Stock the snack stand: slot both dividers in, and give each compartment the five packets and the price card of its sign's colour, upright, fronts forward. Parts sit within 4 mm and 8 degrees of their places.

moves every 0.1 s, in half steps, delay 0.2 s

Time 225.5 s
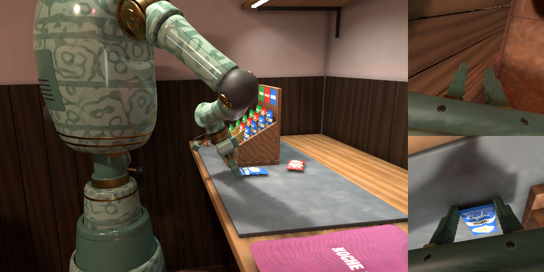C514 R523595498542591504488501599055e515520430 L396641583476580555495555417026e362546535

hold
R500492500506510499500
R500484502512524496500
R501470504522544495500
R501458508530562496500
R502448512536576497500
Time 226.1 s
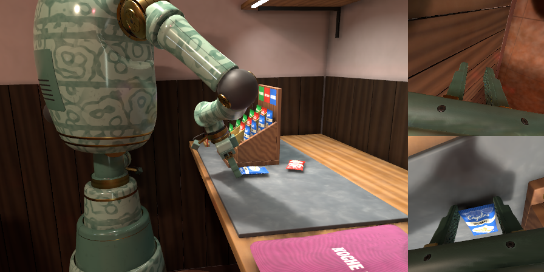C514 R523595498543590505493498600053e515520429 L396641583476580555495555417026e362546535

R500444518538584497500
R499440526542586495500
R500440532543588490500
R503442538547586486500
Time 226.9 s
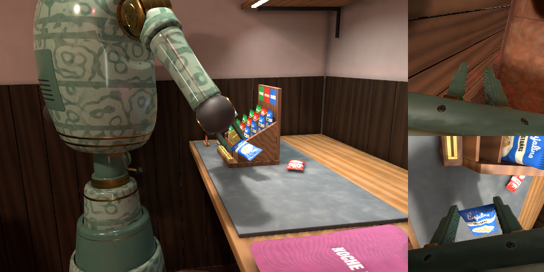C514 R523572508557582500578447533053e501536437 L396641583476580555495555417026e362546535

R494446549567564471500
R494444545573558472500e463520541
R491444541577554476500e472514534
R491448536580548479500e475510525
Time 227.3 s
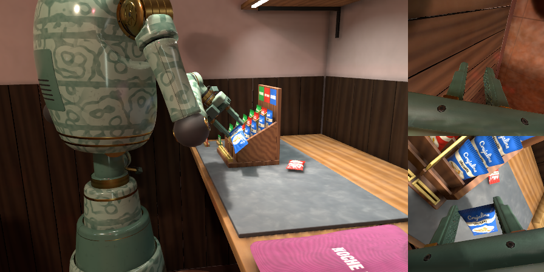C514 R523562517570571501569432476053e486547450 L396641583476580555495555417026e362546535

R490452532584546481500e474510520
R491462527583540485500e479506509
R495472521575534488500e482504504
R500486512558526492500e490502499
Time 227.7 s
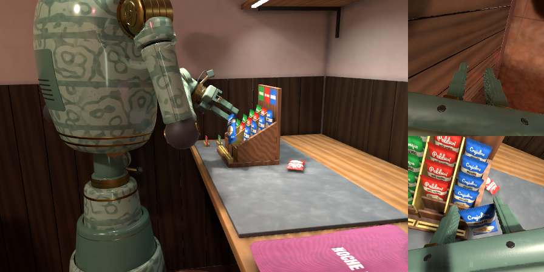C514 R521550526584554508535459416053e480550456 L396641583476580555495555417026e362546535

R503498506538516495500
R502502502518508498500
hold
hold
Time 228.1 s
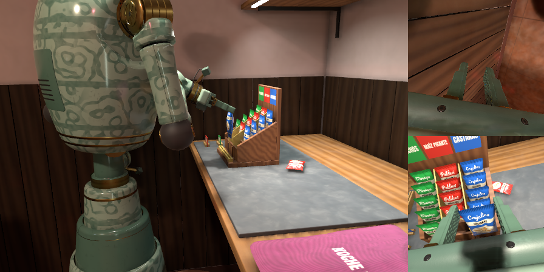C514 R521547529589544513515498401053e477550456 L396641583476580555495555417026e362546535

hold
R512510500498498500500
R525520503
R535530505
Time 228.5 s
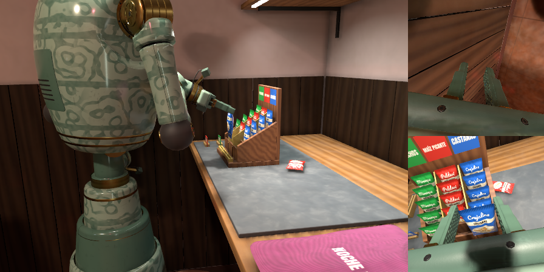C514 R521547529589543513514500401053e477550456 L396641583476580555495555417026e362546535

R537536505498498498500
R527542503
R514548500
R504550499e511494489
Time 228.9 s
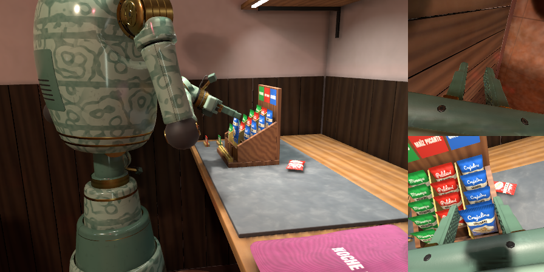C514 R526552530589543513515499401053e482549454 L396641583476580555495555417026e362546535

R500548500e509496491
R500542498e503498494
R498534500e499500496
R498520500e500500498
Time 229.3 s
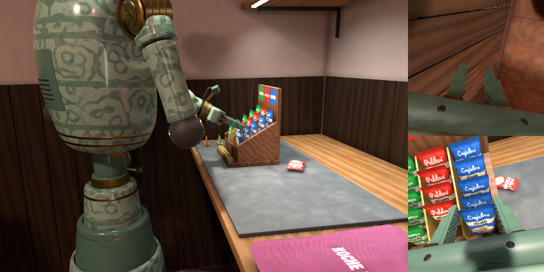C514 R529562530590543513515498401053e484548451 L396641583476580555495555417026e362546535

hold
hold
R500500498500500502504
hold
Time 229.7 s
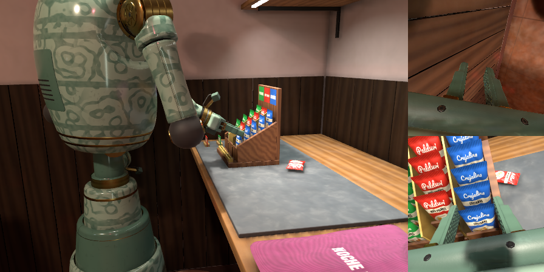C514 R529567530589543513515499401053e484548451 L396641583476580555495555417026e362546535

R500500500
hold
hold
hold
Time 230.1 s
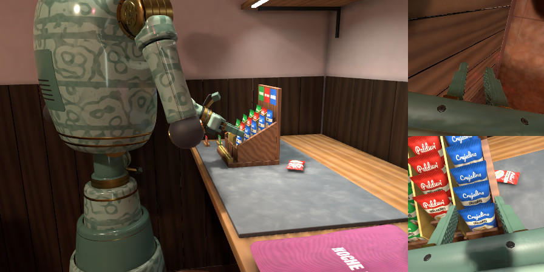C514 R529568530589543513515499401057e484548451 L396641583476580555495555417026e362546535

R488486498
R475472495
R467460494504502503500
R469450492515508508500
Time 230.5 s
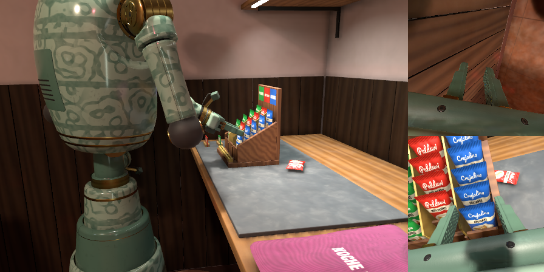C514 R528567530589543513515499401057e483548451 L396641583476580555495555417026e362546535

R490446485535518522500e468506500
R517448480555526533500e472506500
R546458470566536542500e472504500
R565474461571542547500e470506504
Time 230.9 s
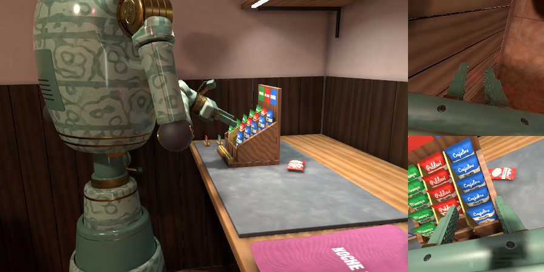C514 R523556528585551514507517402057e477550451 L396641583476580555495555417026e362546535

R577494454571544549500e478502501
R580514445567544550500e484504500
R585530440563548552500e491502507
R587544442560552555500e505502522
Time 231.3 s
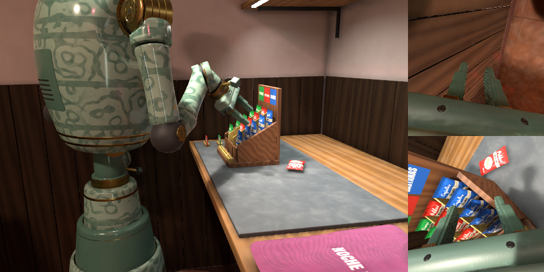C514 R535552521572567520472554421057e472551451 L396641583476580555495555417026e362546535

R588554450556554557500e523502539
R586562461550556560500e540500555
R583566473543560563500e559492567
R579568486537562564500
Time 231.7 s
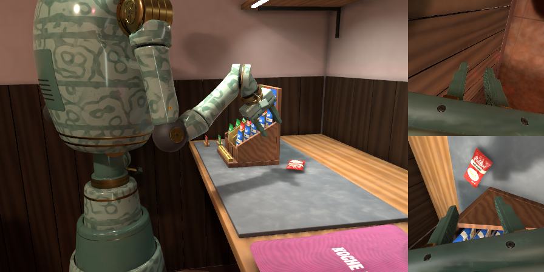C514 R555562508548581532422557473057e473551455 L396641583476580555495555417026e362546535

R564564496528558561500
R551558501519552556500
R533542502511538541500
R516528502505524526500
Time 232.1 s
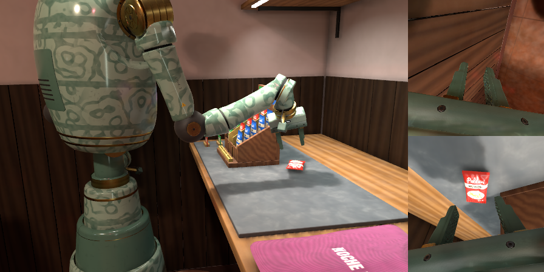C514 R569575506525589538404517521057e486548469 L396641583476580555495555417026e362546535

R504514499502512512500
R500504500
hold
hold
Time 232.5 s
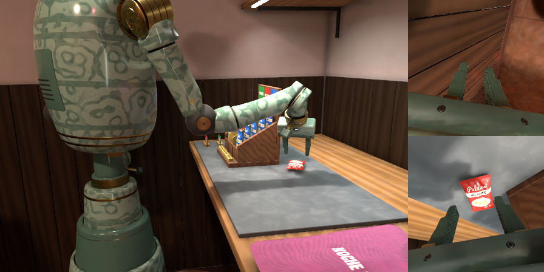C514 R572581506515591540407500537057e493545474 L396641583476580555495555417026e362546535

R498512498500500500517
R495528495
R493550493498498498500
R491562495
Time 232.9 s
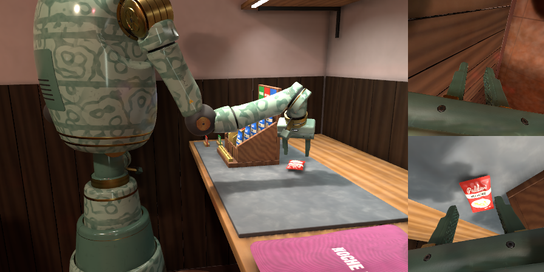C514 R572582506515591540407500537072e493545474 L396641583476580555495555417026e362546535

R494556497
R496540499
R498520498
hold
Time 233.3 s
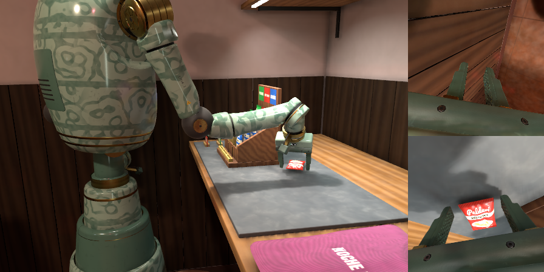C514 R571594505516591539407501536074e491546471 L396641583476580555495555417026e362546535

hold
R500498502500500500477
hold
hold
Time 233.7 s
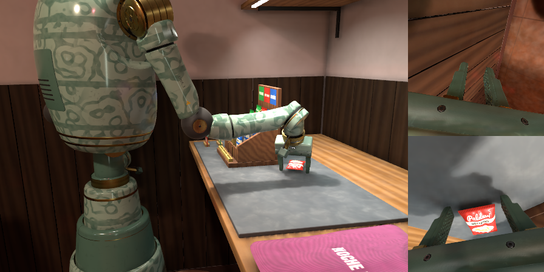C514 R571595505516591539407501536074e490546471 L396641583476580555495555417026e362546535

hold
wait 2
R502482500501498496500
R502460502501494492500
R507428505502488484500
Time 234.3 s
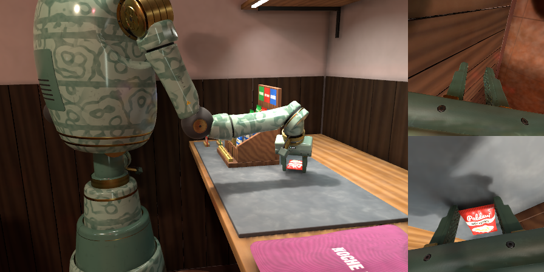C514 R571595505516591539407501536054e491546471 L396641583476580555495555417026e362546535

R511398511505484477500e499502494
R516376516506482471500
R519364520507480465500
R518358526509480461500
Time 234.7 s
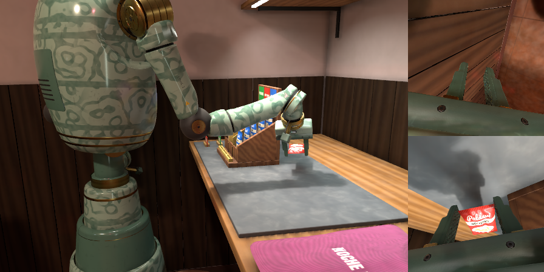C514 R573579507524587543405513528054e490547471 L396641583476580555495555417026e362546535

R516358530507478461500
R511358535505478459500
R505362538500478458500
R492366543494478454500
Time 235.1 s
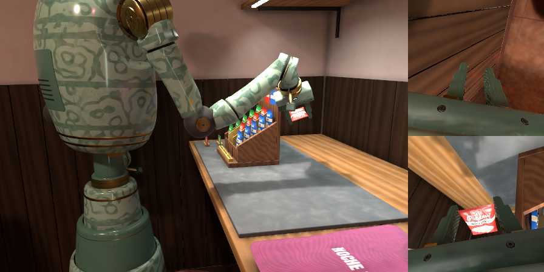C514 R576553511538578550408534517054e493546471 L396641583476580555495555417026e362546535

R477372553486476453500
R454394565474472453500
R432418569460472453500
R411454572448470454500
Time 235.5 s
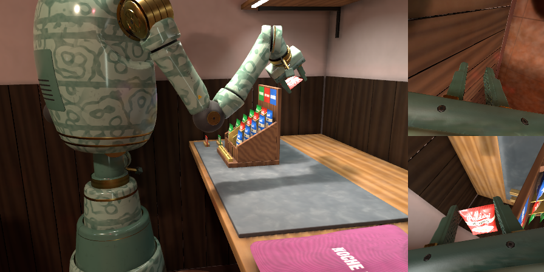C514 R573523522554565554425565497054e499542474 L396641583476580555495555417026e362546535

R396486568442470457500
R389520561437470462500e478508513
R388542551433472462500e474512501
R392562538430472461500e470518488
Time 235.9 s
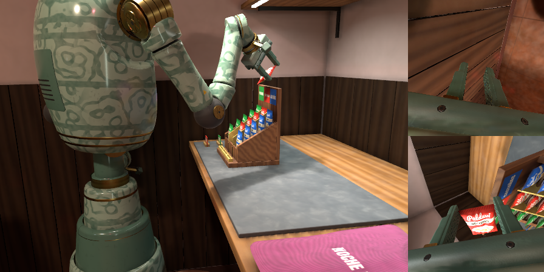C514 R555515536565564542453576455054e499541480 L396641583476580555495555417026e362546535

R397574530432470460500e465522482
R400584523428470459500e475518475
R409586516428470459500e479514477
R427582510435474462500e481512480
